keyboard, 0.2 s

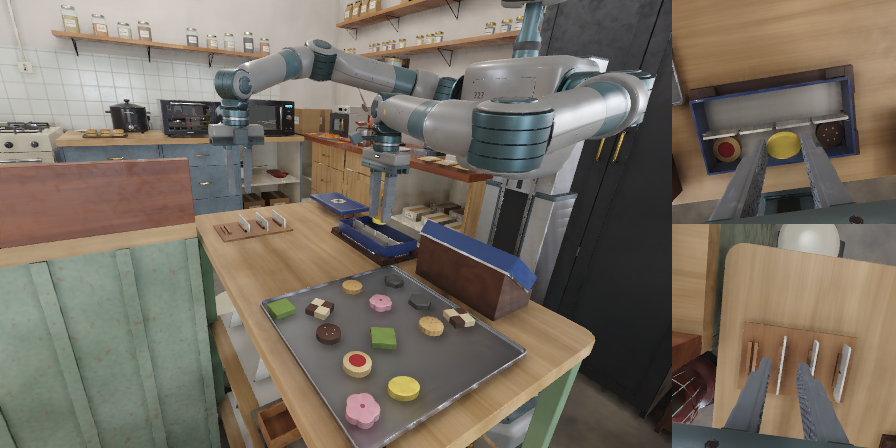R -248 232 856, 0 100 0, 86 0 52, 30. L 125 270 799, 0 100 -1, -52 1 86, 39. Base. Camera 345, 2 35 94, 100 -5 0

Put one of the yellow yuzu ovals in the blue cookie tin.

L> f4 w5 x2
